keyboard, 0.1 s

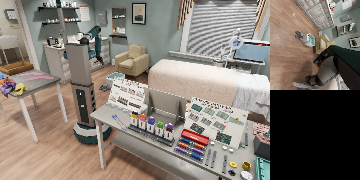R -469 821 2361, 45 89 11, -23 0 97, 29, tips 15 17 124, 15 77 125, 6 43 75. Base. Camera 958, 1 46 89, 100 -1 0

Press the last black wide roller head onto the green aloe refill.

B 7 0 -0.7
